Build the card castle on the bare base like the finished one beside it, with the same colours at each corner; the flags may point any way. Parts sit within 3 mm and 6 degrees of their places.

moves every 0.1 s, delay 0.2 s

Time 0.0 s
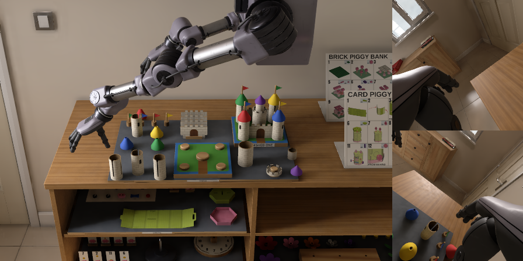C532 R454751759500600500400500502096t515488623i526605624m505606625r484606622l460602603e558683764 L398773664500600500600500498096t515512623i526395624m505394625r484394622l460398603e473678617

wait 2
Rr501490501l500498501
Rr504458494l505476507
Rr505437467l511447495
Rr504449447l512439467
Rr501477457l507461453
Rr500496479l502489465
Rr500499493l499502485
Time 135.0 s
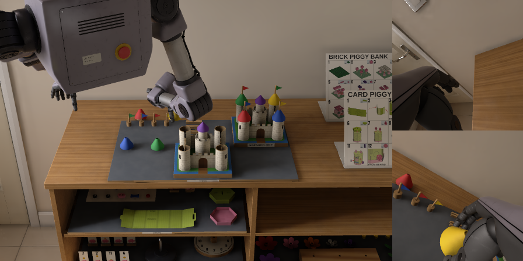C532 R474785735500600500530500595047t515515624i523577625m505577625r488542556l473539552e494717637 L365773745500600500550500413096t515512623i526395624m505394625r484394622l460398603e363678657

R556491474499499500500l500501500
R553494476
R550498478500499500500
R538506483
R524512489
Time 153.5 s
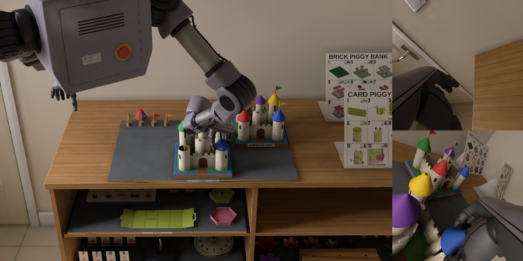C532 R515786681501600501587498549047t515515624i523577625m505577625r488543556l472540551e520693605 L365773745500600500550500413096t515512623i526395624m505394625r484394622l460398603e363678657

hold
R500501500
Rt501507500i500496500m500496500
R500500500t500502500i500499500m500499500
R500499499t500499500i500501500m500501500
hold
R500500500i500501500m500501500
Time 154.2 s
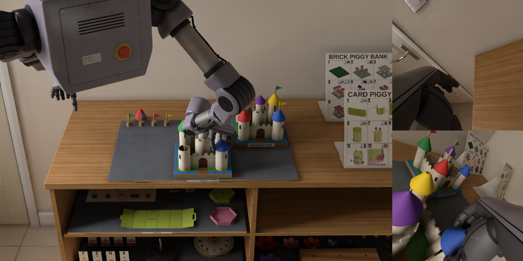C532 R515787681501600501587498549048t515514624i523577625m505577625r488543556l472540551e520694605 L365773745500600500550500413096t515512623i526395624m505394625r484394622l460398603e363678657

Rt500499500i500501500m500501500
Rt500497500i500503500m500503500
Rt500493500i501507500m500507500r500499503l500499502
Rt500495500r500499505l500499504
Rr500499505l500499504
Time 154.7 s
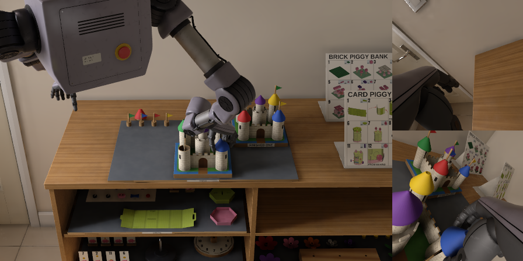C532 R515786681501600501587498549054t514511624i523580625m505580625r488543556l472540551e520694604 L365773745500600500550500413096t515512623i526395624m505394625r484394622l460398603e363678657

R500498500t501501500i500501500m500501500r500499505l500499505
R499488501t501499500i500502500m500502500r500499504
R496478504500501500500r500498504l500499503
R486471512500503500500l500499502
R473470521499506500500
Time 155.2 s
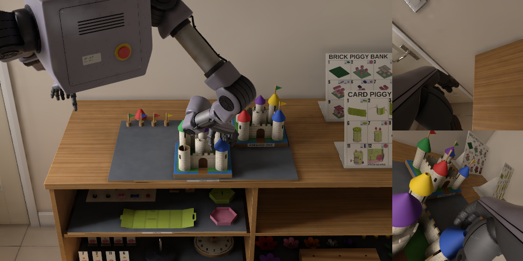C532 R515784681501600502587498549063t515508624i524586625m505586625r489541563l473539557e521693604 L365773745500600500550500413096t515512623i526395624m505394625r484394622l460398603e363678657

R463473529499508500500
R460479532499508500500
R458483532499509501500
R458486533500509501500
R459493532500508500500
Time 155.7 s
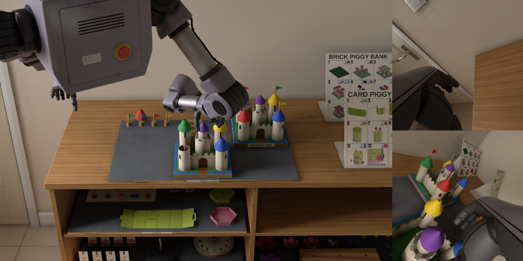C532 R501770693501600501592499539065t515507624i524587625m505587625r489540566l473538559e513703611 L365773745500600500550500413096t515512623i526395624m505394625r484394622l460398603e363678657

R463501529499508500500
R473511521499506500500
R486517512500503500500
R496513503
hold
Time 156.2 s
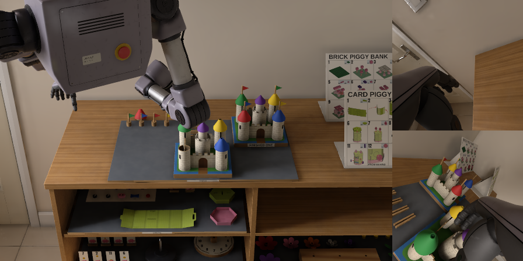C532 R481768709500600499597500524065t515506624i524587625m505587625r489540566l473538559e487719626 L365773745500600500550500413096t515512623i526395624m505394625r484394622l460398603e363678657

hold
R500500500
hold
B505500500
B516499500
B528499500
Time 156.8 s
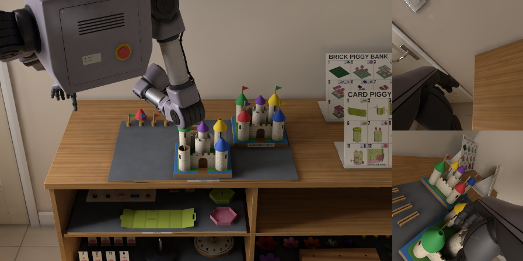C532 R480771709500600500597500524065t515506624i524587625m505587625r489540566l473538559e484720627 L365773745500600500550500413096t515512623i526395624m505394625r484394622l460398603e363678657

B539499500
B548499500
B556499499
B561499499
B565499500
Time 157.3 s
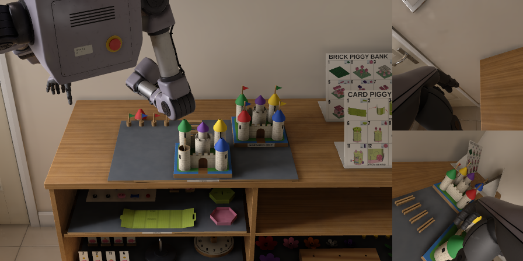C532 R469771729500600500597500524065t515506624i524587625m505587625r489540566l473538559e474720647 L354773765500600500550500413096t515512623i526395624m505394625r484394622l460398603e353678676

B565499500
B566499500
B563499499
B557499499
B550499500
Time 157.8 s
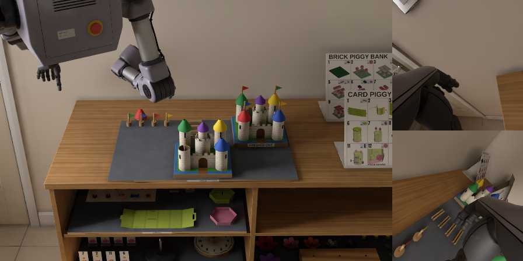C532 R453771757500600500597500523065t515506624i524587625m505587625r489540566l473538559e460720672 L339773793500600500550500413096t515512623i526395624m505394625r484394622l460398603e339678701

B542499500
B534500500
B522500500
B510500500
hold
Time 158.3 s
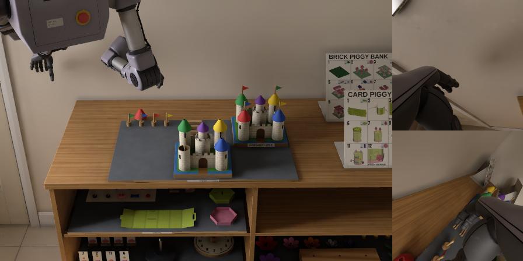C532 R442771778500600500597500523065t515506624i524587625m505587625r489540566l473538559e447720694 L327773815500600500550500413096t515512623i526395624m505394625r484394622l460398603e326678724

hold
hold
hold
hold
R496509504497503499500
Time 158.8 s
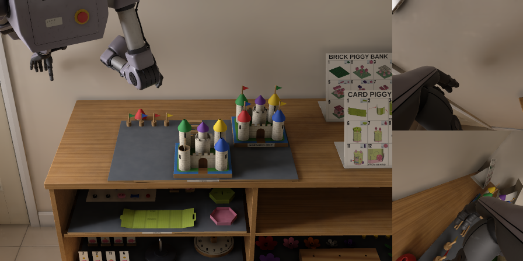C532 R442771779500600500597500523065t515506624i524587625m505587625r489540566l473538559e446720696 L327773815500600500550500413096t515512623i526395624m505394625r484394622l460398603e325678726

R490519508494506499500
R484528514491508498500
R482535516488510498500
R481538517486511498500
R482536517487511499500
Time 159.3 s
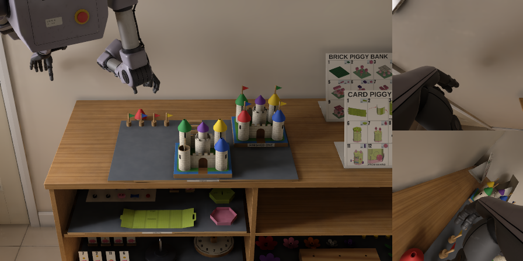C532 R437781783502599489599500514065t515506624i524587625m505587625r489540566l473538559e439722705 L327773815500600500550500413096t515512623i526395624m505394625r484394622l460398603e325678726

R486529513490509499500
R490522509493507500500
R495512503496503500500
hold
R500500499500500500500
